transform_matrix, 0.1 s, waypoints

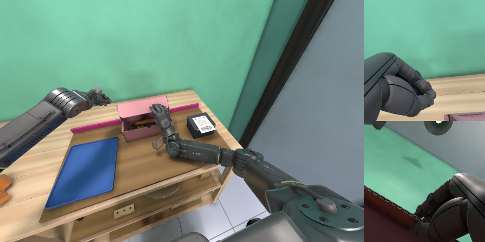R 608 -54 193, 95 26 18, -18 1 98, 0, tips 13 29 104, 19 39 104, 3 41 105, -10 41 102, -23 40 91. L 694 126 211, 39 -48 -79, -91 -32 -25, 0, tips 12 -39 103, 18 -44 105, 4 -42 105, -10 -42 102, -23 -50 92. Base. Camera 130 -27 525, 70 -25 -67, -33 -94 0
right matrix: -0.251 -0.185 0.950 0.608 0.966 0.006 0.257 -0.054 -0.053 0.983 0.177 0.193; gripper: 0.000; thumb: 0.013 0.029 0.104; index: 0.019 0.039 0.104; middle: 0.003 0.041 0.105; ring: -0.010 0.041 0.102; little: -0.023 0.040 0.091
left matrix: 0.131 -0.912 0.388 0.694 -0.815 -0.322 -0.482 0.126 0.565 -0.253 -0.786 0.211; gripper: 0.000; thumb: 0.012 -0.039 0.103; index: 0.018 -0.044 0.105; middle: 0.004 -0.042 0.105; ring: -0.010 -0.042 0.102; little: -0.023 -0.050 0.092
base: 0.000 0.000 0.000

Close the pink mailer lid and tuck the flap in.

right matrix: -0.252 -0.178 0.951 0.611 0.967 -0.001 0.256 -0.054 -0.044 0.984 0.172 0.190; thumb: 0.015 0.051 0.095; index: 0.016 0.029 0.100; middle: 0.004 0.034 0.102; ring: -0.009 0.034 0.099
left matrix: 0.043 -0.970 0.240 0.699 -0.961 -0.105 -0.255 0.071 0.272 -0.220 -0.937 0.218; thumb: 0.013 -0.039 0.103; index: 0.018 -0.042 0.105; middle: 0.003 -0.042 0.105
